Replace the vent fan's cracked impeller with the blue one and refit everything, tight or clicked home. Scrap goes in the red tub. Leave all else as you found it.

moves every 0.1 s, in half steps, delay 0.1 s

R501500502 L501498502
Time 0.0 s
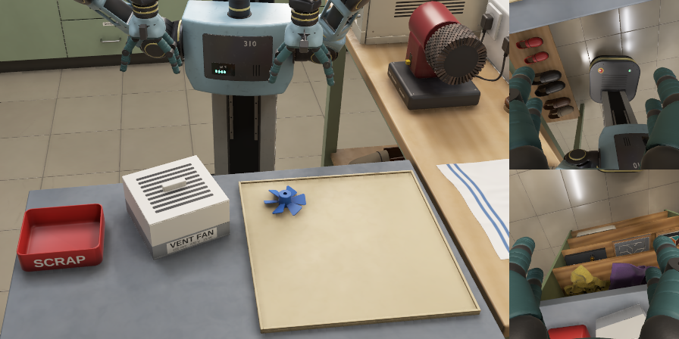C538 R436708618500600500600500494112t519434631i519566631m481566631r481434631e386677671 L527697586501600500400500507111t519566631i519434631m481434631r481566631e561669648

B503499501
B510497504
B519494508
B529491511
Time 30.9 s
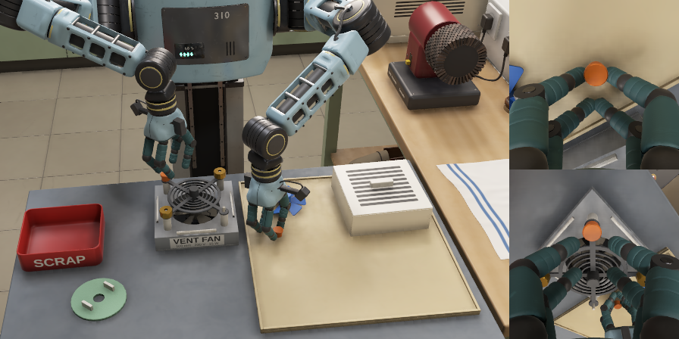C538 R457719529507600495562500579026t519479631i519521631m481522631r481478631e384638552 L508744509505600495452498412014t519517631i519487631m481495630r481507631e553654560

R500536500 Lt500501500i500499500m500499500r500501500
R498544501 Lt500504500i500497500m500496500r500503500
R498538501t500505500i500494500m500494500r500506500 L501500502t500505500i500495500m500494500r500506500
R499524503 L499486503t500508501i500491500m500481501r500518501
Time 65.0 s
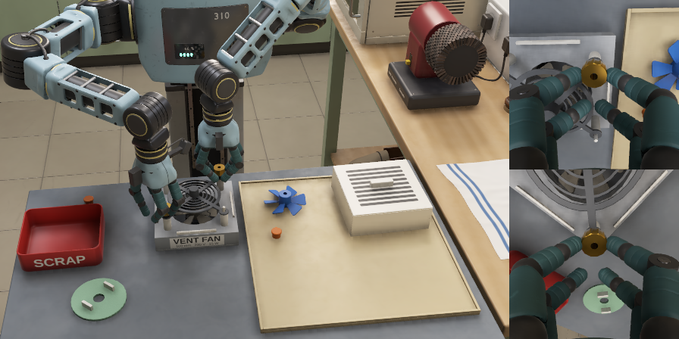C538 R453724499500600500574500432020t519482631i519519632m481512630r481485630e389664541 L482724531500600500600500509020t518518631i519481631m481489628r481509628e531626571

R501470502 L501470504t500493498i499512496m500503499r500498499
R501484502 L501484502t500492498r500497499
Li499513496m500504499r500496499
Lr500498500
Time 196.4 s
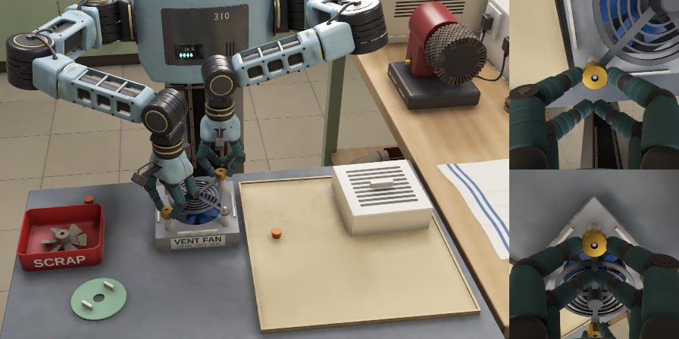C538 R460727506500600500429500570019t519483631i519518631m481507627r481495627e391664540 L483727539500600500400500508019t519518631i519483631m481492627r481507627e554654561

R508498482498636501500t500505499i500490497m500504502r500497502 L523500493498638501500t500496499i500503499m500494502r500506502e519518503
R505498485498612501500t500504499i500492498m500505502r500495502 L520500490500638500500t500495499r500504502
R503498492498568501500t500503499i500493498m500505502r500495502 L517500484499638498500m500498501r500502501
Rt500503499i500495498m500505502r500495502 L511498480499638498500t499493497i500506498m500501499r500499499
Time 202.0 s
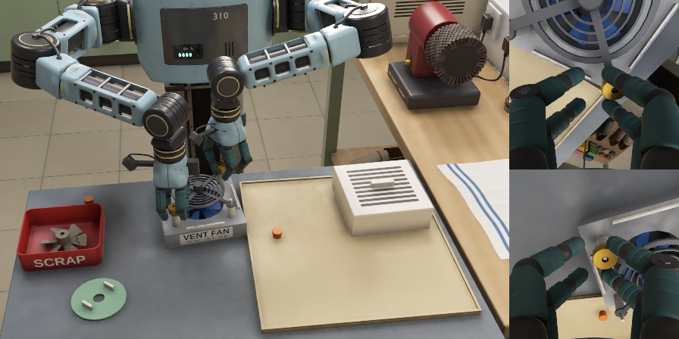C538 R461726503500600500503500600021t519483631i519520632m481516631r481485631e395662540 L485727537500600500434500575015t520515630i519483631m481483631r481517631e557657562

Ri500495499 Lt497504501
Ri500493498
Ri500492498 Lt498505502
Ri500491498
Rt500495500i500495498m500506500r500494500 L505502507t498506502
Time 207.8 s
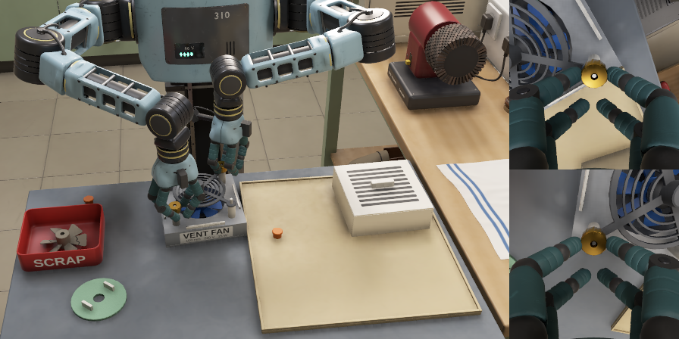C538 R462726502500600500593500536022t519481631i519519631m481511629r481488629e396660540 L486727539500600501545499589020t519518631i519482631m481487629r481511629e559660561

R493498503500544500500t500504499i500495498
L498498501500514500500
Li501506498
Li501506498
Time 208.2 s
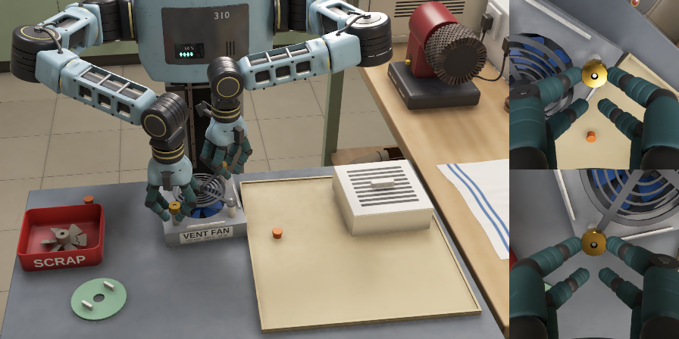C538 R460726502500600500600500499020t518482631i519518631m481513630r481487630e395660540 L485727538500600500574500567020t519518631i519482631m481486629r481512629e558661561

Rt500502499i500496499 L501498502t500496499i501505499
Rt500501500i500499500 Lt500499500i500502500
R501496502t500499500i500501500m500501500r500499500 L501496502t500501500i500499500m500499500r500501500
R501478502t500497500i500503500m500504500r500496500 L501478502t500503500i500497500m500496500r500504500
R495462504500498500500t500499500i500501500m500501500r500499500 L504462499500496500500t500500499i500500499m500499500r500501500
R474458517500480500500t500498500i500502500m500504500r500496500 L525466481500470500500t500502500i500498500m500498500r500502500
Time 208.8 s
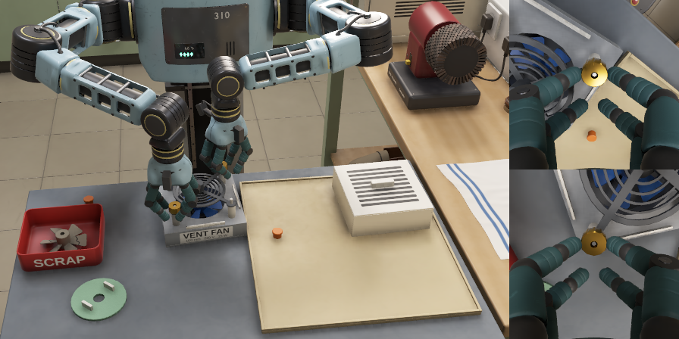C538 R460725502500600500600500499024t518480631i519520631m481514630r481486630e395659540 L485726538500600500574500567024t519520631i519480631m481485629r481513629e558661561

R451466533501456497500t500497500i500502500m500506501r500494501 L549482461502438499500i500497500m500495501r500507501
R429480548501424497500m500507501r500493501 L565494448504406499500t500503500m500494501r500508501e528494517
R419490556501400497500 L571498446506388498500m500495501r500507501e526492517
R419496561501384497500i500501500m500504501 L564498450505378496500m500496501r500504501
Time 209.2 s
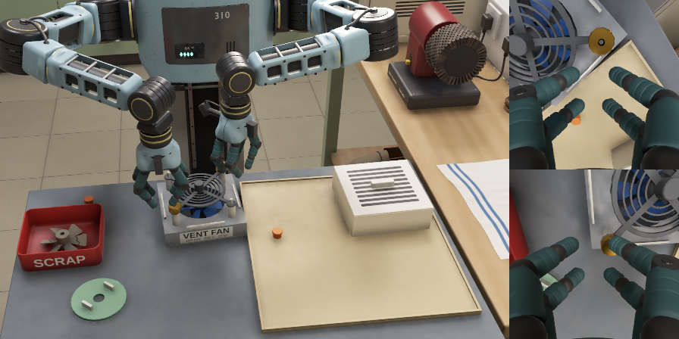C538 R453719506501600500598499522029t518477631i519522631m481519630r481480630e386657543 L492722532500600501551499586028t519522631i519478631m481481630r481518630e562659563

R421498562503378497500e420510547 L558498457504376494500r500503501
R424498563503378497500 L553498459503376492500
R424500563500378496500r500499500 L548500459503376492500
R424500563500378496500 L545506456503374492500
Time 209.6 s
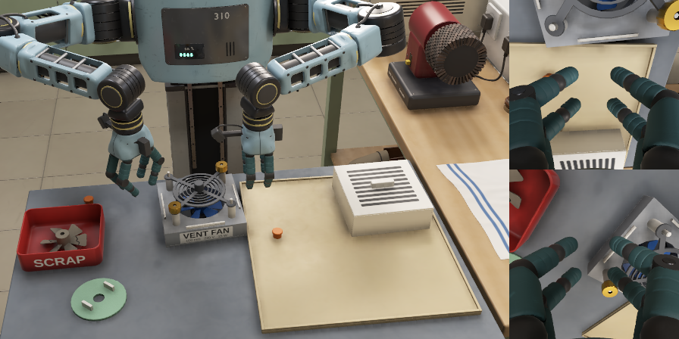C538 R439719517503600502560497580030t518477631i519523631m481523631r481478631e370659552 L503722524500600505478496598030t519523631i519477631m481478631r481522631e565658565

R420502563500376494500 L542512455503374492500
R414510565500376494500 L539532452503376490500
R410526566500378494500 L533554454502384488500e481516486
R416554560498384494500 L521568468501412491500e481520486
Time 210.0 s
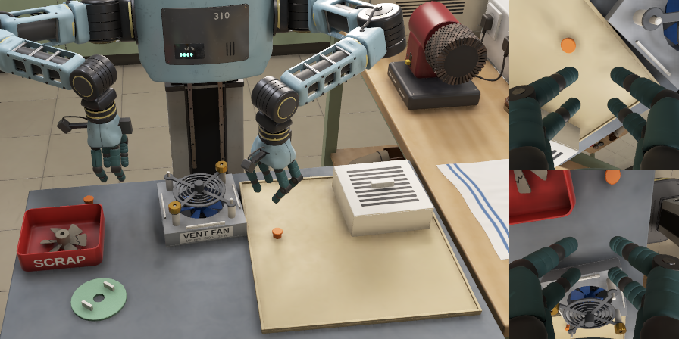C538 R425719527505600504489497599030t518477631i519523631m481523631r481477631e357664565 L510724515500600508417496555030t519523631i519477631m481477631r481523631e564659565

R428578551498394494500 L512568482500444494500
R451586535499424496500 L504548494499474496500
R476576520499456498500 L504524499497490499500
R493548509
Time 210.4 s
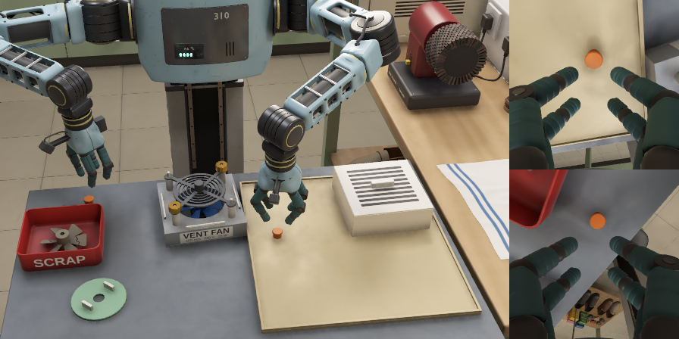C538 R412731536506600506432500574030t518477631i519523631m481523631r481477631e348671579 L513735511501600509401500516030t519523631i519477631m481477631r481523631e561662562

R500522504500494500500
hold
hold
R501498502
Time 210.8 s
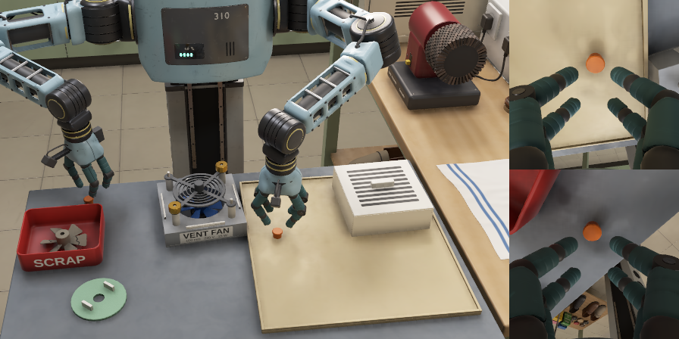C538 R411737537506600506426500568030t518477631i519523631m481523631r481477631e348672580 L513736511501600508401500515030t519523631i519477631m481477631r481523631e562663562

R501502502
R503518501 L501498502
R505534502
R505542502
R503536503t500506500i500495500m500495500r500505500
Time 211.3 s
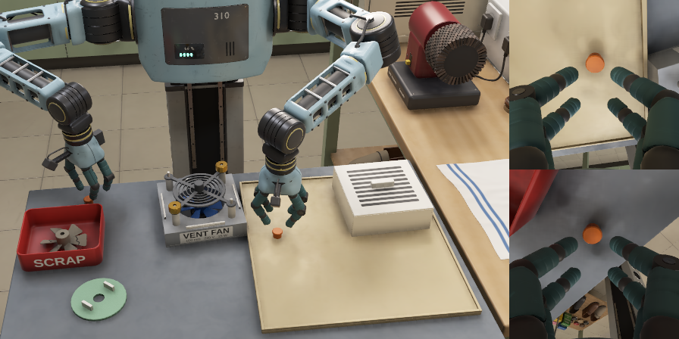C538 R411740537506600507426500568030t518477631i519523631m481523631r481477631e348673579 L513736511501600508401500515030t519523631i519477631m481477631r481523631e562663562

R503522501t500510500r500510500
Rt500505500i500495500m500495500r500506501
R501502502498502501500t500505500i500495500m500495500r500504500
Rt501500500i500499500m500495500r500503500
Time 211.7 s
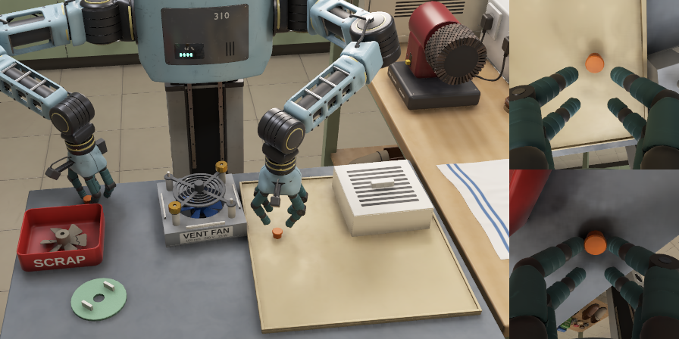C538 R412745537506600507426500568020t518484631i519519631m481519631r481484631e349673578 L513736511501600508401500515030t519523631i519477631m481477631r481523631e562663562

Rt500504498i500495498m500496498r500504498
Rt500506497i500491496m500493497r500508497
Rt500506498i500491497
Ri500491497
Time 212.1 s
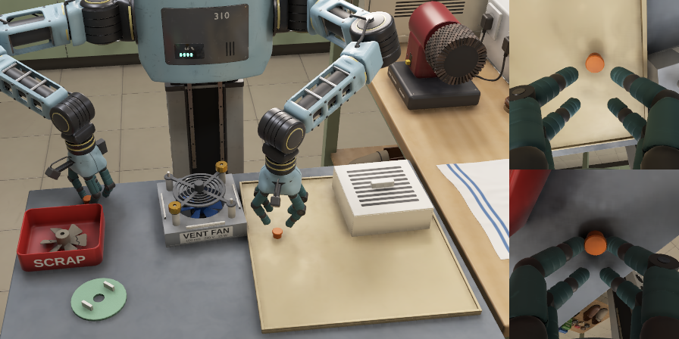C538 R411745537505600506427500568017t519485631i519518631m481513630r481488630e349673578 L513736511501600508401500515030t519523631i519477631m481477631r481523631e562663562

R501486504
R501474504
R501462502
R503458501
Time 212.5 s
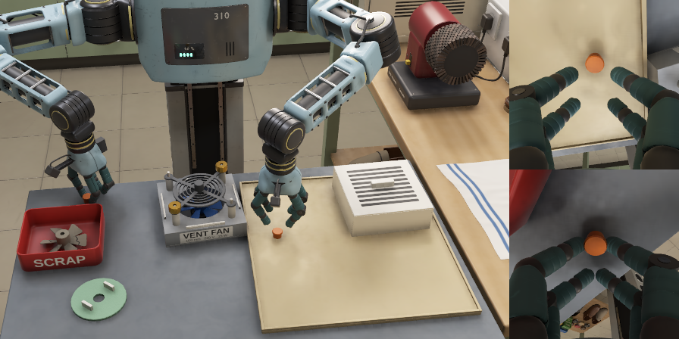C538 R411743537505600506427500568017t519485631i519518631m481509628r481492628e348673579 L513736511501600508401500515030t519523631i519477631m481477631r481523631e562663562

R501466502
hold
R501494502
hold
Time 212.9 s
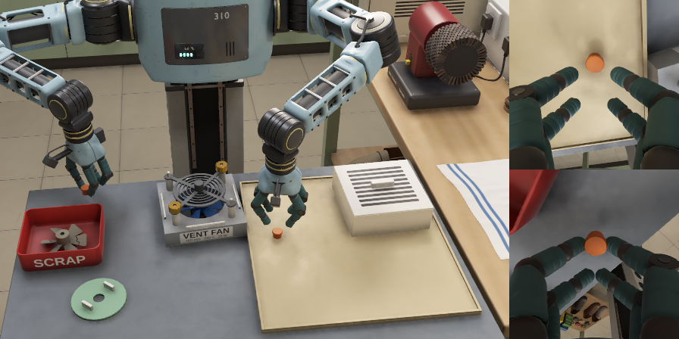C538 R411738537505600506427500568017t519485631i519518631m481509628r481493628e348672580 L513736511501600508401500515030t519523631i519477631m481477631r481523631e562663562

hold
hold
hold
R503500501
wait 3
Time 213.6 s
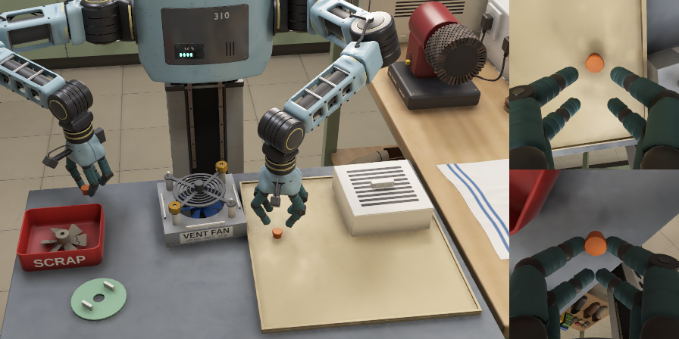C538 R412738537505600506427500568017t519485631i519518631m481509628r481493628e348672579 L513736511501600508401500515030t519523631i519477631m481477631r481523631e562663562

R503468503
R508436503e504482499
R526404505e509474484
R547394505e517466463
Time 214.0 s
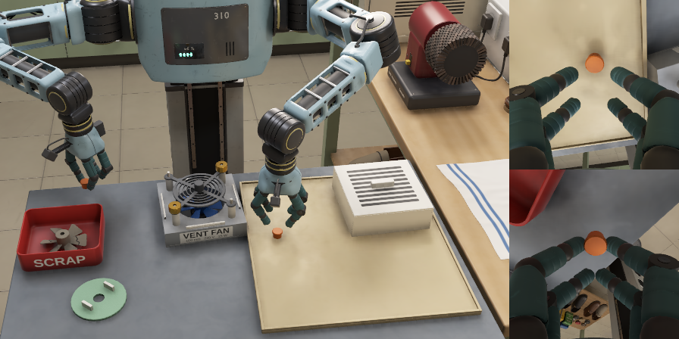C538 R412731537506600506427500568017t519485631i519518631m481509628r481493628e348671580 L513736511501600508401500515030t519523631i519477631m481477631r481523631e562663562

R582406506502500499500e537460431
R610430505e556456409
R632460507501500497500e575454397
R641482508e590456397
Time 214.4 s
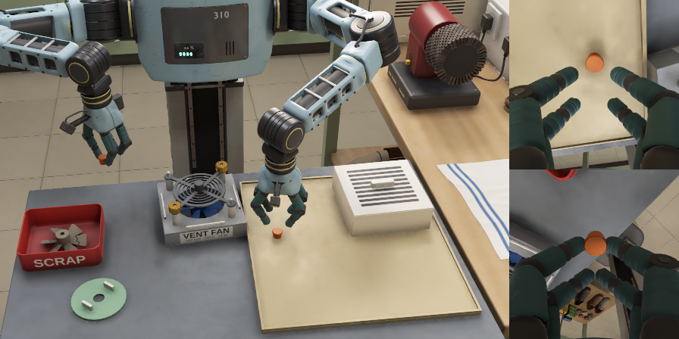C538 R426716537506600506427500568017t519485631i519518631m481509628r481493628e353665570 L513736511501600508401500515030t519523631i519477631m481477631r481523631e561662562

R637494509e597464405
R629500509
R607500509
R583500508
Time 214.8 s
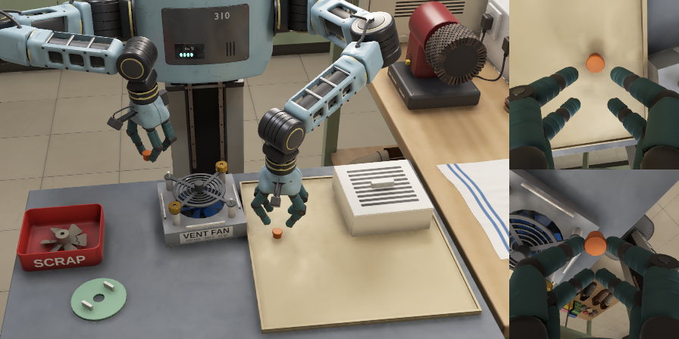C538 R450715538506600506427500568017t519485631i519518631m481509628r481493628e370658553 L513736511501600508401500515030t519523631i519477631m481477631r481523631e562663562

R550500506499500496500
hold
Ri501491497
Ri501491497
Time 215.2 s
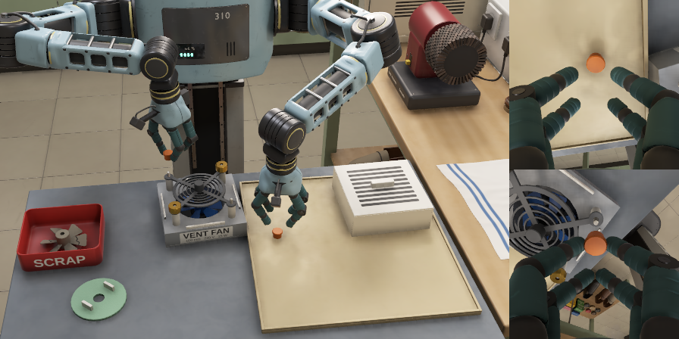C538 R458715539507600505427501568017t519485631i519518631m481509628r481493628e379657547 L513736511501600508401500515030t519523631i519477631m481477631r481523631e562663562

Ri501491497
Ri501492497
Ri501492497
R500508500i502492498 L500510504
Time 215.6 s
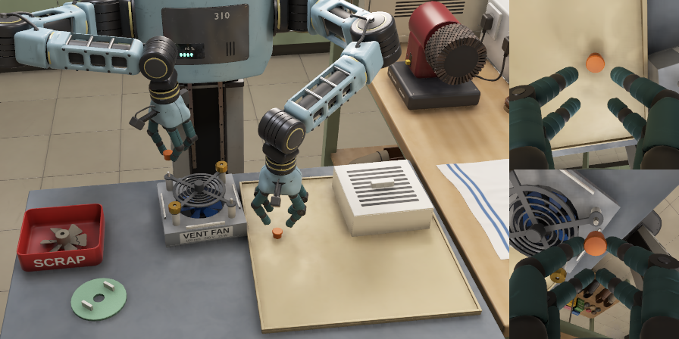C538 R458715539507600505427502568016t519485631i519517631m481509628r481493628e379657547 L513736511501600508401500515030t519523631i519477631m481477631r481523631e562663563

R497524499t500506498i502492498 L498528505
R495538498i502492498 L498540505
R496542500i502492498 L499540503
R498534501i502492498 L501530504t499490500i500510500m500510500r500490500
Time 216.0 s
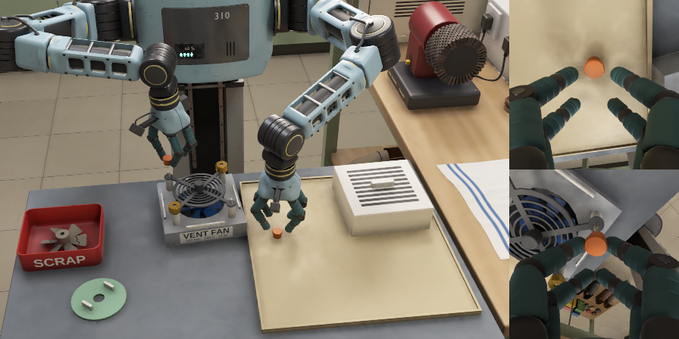C538 R458720538507600506427501568016t519485631i519517631m481509628r481493628e378658547 L513741511501600508401500515030t519523631i519477631m481477631r481523631e561664562

R501522502i502492497 L501516504500502500500t499498500i500505499m500503500r500496499
R501516502i502492497 Lt500497500i500504500m500503500r500496500
R499518503i502492497 Lt500496500m500504500r500495500
R499516503i502492498 Lt500496500i500499500r500496500
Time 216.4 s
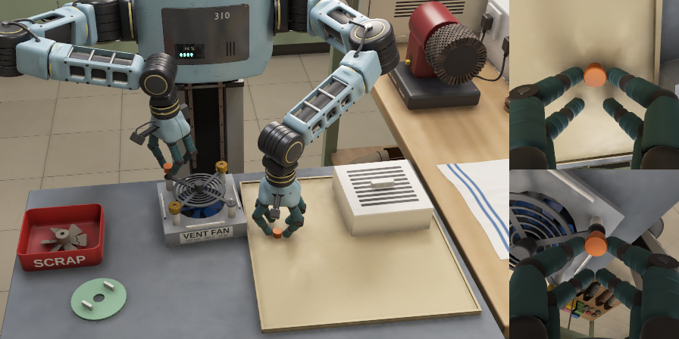C538 R457724538507600505427502568015t519485631i519517631m481509628r481493628e378660547 L513744511501600508401500516020t519519631i519482631m481482631r481518631e561666562

Ri502492498 Lt500501500r500496500
R501504502i502492498 Lt500499499i500505499m500502499r500498499
Ri502492497 Lt500496498i500510497m500506497r500494497
Ri502492497 L501494502m500505498
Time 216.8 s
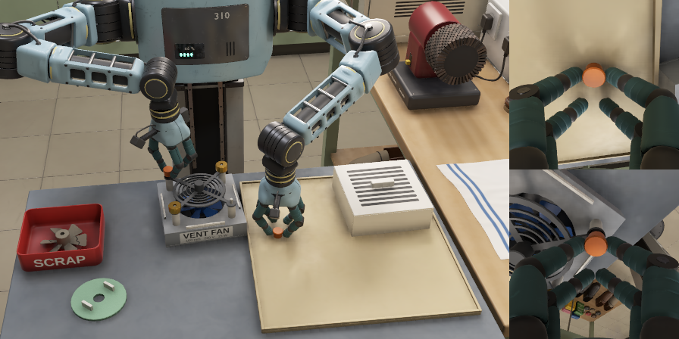C538 R457726538507600505427502568015t519485631i519517631m481509628r481493628e378661546 L513744511501600508401500516018t519517631i519482631m481486630r481513630e561666562

Ri502492497 L499482503t500495499
Ri502492497 L498468501i500505499
Ri502492498 L499456503m500501500r500499500
Ri502492498 L501460502t500495499m500501500
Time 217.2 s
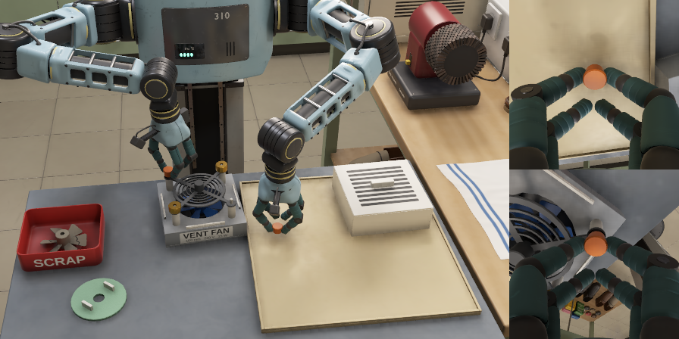C538 R457726538507600505427502568015t519485631i519517631m481509628r481493628e378661546 L513740511501600509401500516013t519515630i519485630m481491629r481508628e561665562

Ri502492498 L501474502i500507498r500499500
Ri502492497
Ri502492497
Ri502492497
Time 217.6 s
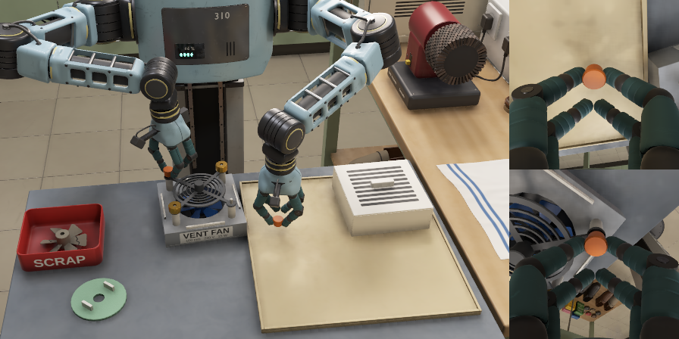C538 R457726538507600505427502568015t519485631i519517631m481509628r481493628e378661546 L513736511501600509401500516013t519515631i519485631m481491629r481508628e562663563

Ri502492497
Rt500503499i501496499
Rt500501500i500500501
Rt500498500i500502500m500502500r500498500
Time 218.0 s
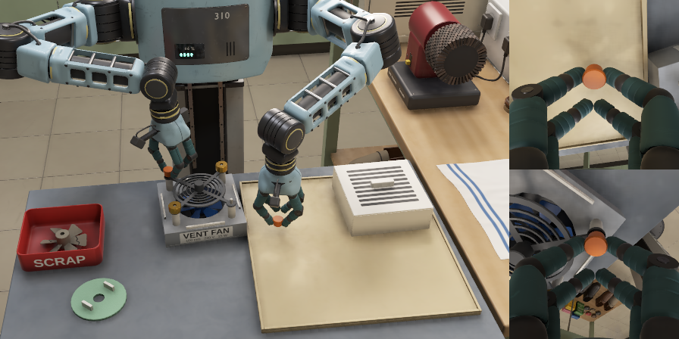C538 R457726538507600505427502568016t519485631i519517631m481509628r481493628e378661546 L513736511501600509401500516013t519515631i519485631m481491629r481508628e562663562

Rt500496500i500504499m500505500r500495500
R499494503t500492500i500506499m500509501r500489501
R497484503501500502500m500510502r500489502
R497474503t500496500i500502500m500508502r500490502
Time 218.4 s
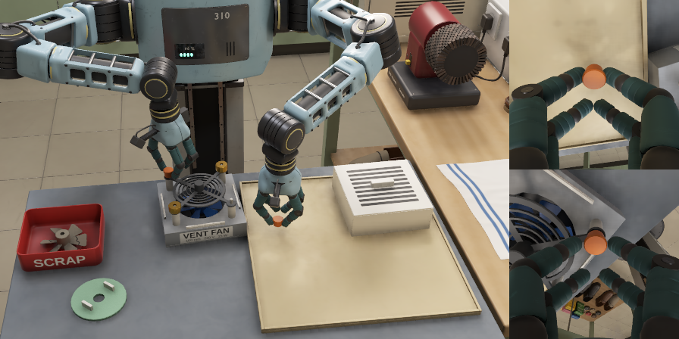C538 R457726538507600505427502568027t519479631i519522631m481515629r481486629e378661546 L513736511501600509401500516013t519515631i519485631m481491629r481508628e562663562

R499470503m500506501
R501474502501500502500t500504500i500496500m500498501r500502501
R501484502r500503501
Rt500504500i500496500
